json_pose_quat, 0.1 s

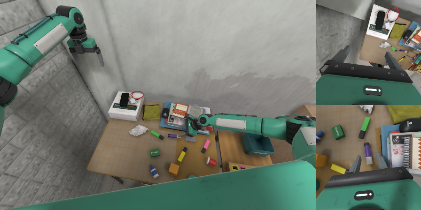R 517 -215 74, 14 61 -78, 97 -23 0, 46. L 773 247 474, 1 1 -100, -20 -98 -1, 110. Base. Head -8 50. Camera 133 -12 858, 63 -9 -77, -15 -99 0
{"right": {"position": [0.517, -0.215, 0.074], "rotation": [0.204, -0.741, -0.585, -0.259], "gripper": 0.046}, "left": {"position": [0.773, 0.247, 0.474], "rotation": [0.005, -0.995, 0.102, -0.002], "gripper": 0.110}, "base": [0.000, 0.000, 0.000], "head": [-0.146, 0.880]}

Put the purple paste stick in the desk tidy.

{"right": {"position": [0.518, -0.214, 0.067], "rotation": [0.206, -0.739, -0.588, -0.258]}, "left": {"position": [0.772, 0.247, 0.474]}}
